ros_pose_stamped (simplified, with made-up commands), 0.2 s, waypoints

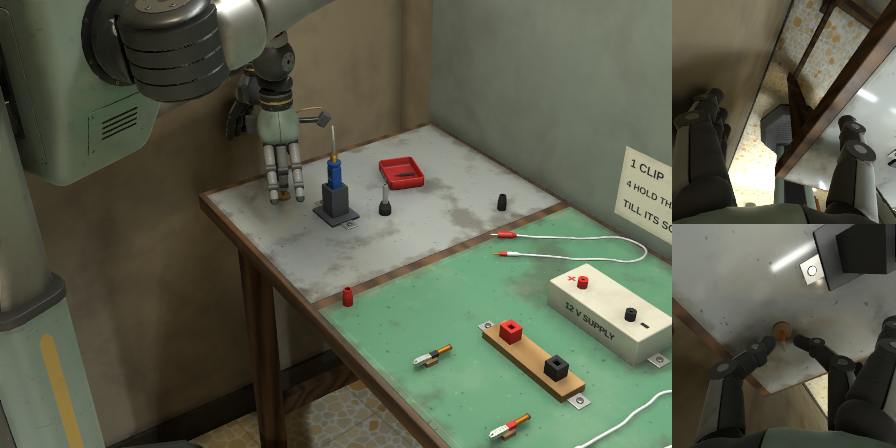R 461 -32 822, -5 -5 -100, -69 -72 7, 20, tips 0 -19 145, 23 102 129, 0 19 147, -23 102 129. L 567 109 823, 0 0 -100, 0 -100 0, 126, tips 0 76 145, 23 -74 147, 0 -74 147, -23 -74 147. Camera -519 -926 1571, 66 52 -54, 60 -80 -3
right_pose: {position: {x: 0.4605, y: -0.0325, z: 0.8216}, orientation: {x: 0.927, y: -0.375, z: -0.015, w: 0.031}}
right_gripper: {position: 0.0202}
right_thumb: {thumb_x: 0.0000, thumb_y: -0.0193, thumb_z: 0.1451}
right_index: {index_x: 0.0230, index_y: 0.1025, index_z: 0.1291}
right_middle: {middle_x: 0.0000, middle_y: 0.0187, middle_z: 0.1466}
right_ring: {ring_x: -0.0230, ring_y: 0.1021, ring_z: 0.1290}
left_pose: {position: {x: 0.5670, y: 0.1088, z: 0.8229}, orientation: {x: -1.000, y: 0.000, z: 0.001, w: 0.000}}
left_gripper: {position: 0.1261}
left_thumb: {thumb_x: 0.0000, thumb_y: 0.0758, thumb_z: 0.1449}
left_index: {index_x: 0.0230, index_y: -0.0741, index_z: 0.1465}
left_middle: {middle_x: 0.0000, middle_y: -0.0741, middle_z: 0.1465}
left_ring: {ring_x: -0.0230, ring_y: -0.0741, ring_z: 0.1465}

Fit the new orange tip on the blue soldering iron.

right_pose: {position: {x: 0.4606, y: -0.0326, z: 0.8128}, orientation: {x: 0.927, y: -0.375, z: -0.015, w: 0.031}}
right_gripper: {position: 0.0109}
right_thumb: {thumb_x: 0.0000, thumb_y: -0.0145, thumb_z: 0.1451}
right_index: {index_x: 0.0230, index_y: 0.1028, index_z: 0.1288}
right_middle: {middle_x: 0.0000, middle_y: 0.0137, middle_z: 0.1466}
right_ring: {ring_x: -0.0230, ring_y: 0.1022, ring_z: 0.1289}
left_pose: {position: {x: 0.5670, y: 0.1088, z: 0.8229}, orientation: {x: -1.000, y: 0.000, z: 0.000, w: 0.000}}
